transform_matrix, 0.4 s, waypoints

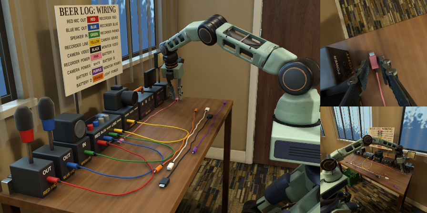R 590 -453 28, -1 -34 -94, -100 4 0, 27. Base. Camera 87 1077 480, 35 -89 -30, -93 -35 -3
matrix: -0.041 -0.999 -0.014 0.590 -0.939 0.043 -0.342 -0.453 0.342 -0.001 -0.940 0.028; gripper: 0.027
base: 0.000 0.000 0.000

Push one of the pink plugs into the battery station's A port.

matrix: -0.041 -0.999 -0.012 0.590 -0.939 0.043 -0.343 -0.453 0.343 -0.003 -0.939 0.025
